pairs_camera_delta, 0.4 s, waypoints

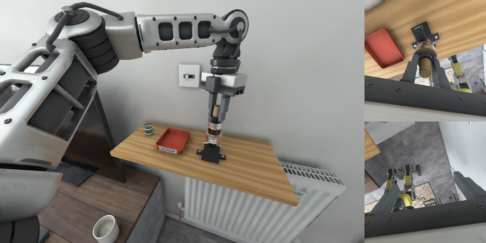R 486 -21 -23, 0 88 47, 88 22 -42, 110. L 105 -20 371, 0 88 47, 59 38 -71, 28. Base. Head 28 28. Camera 1269, 0 -88 -47

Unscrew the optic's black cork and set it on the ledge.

R: position x=+0 y=+0 z=+0 | L: position x=+0 y=+0 z=+0 rotation rx=+0.0 ry=-45.7 rz=-24.3 grip=-28 | base forward=+0 left=+0 turn_left=+0.0 | head pan=-0.2 tilt=+0.0
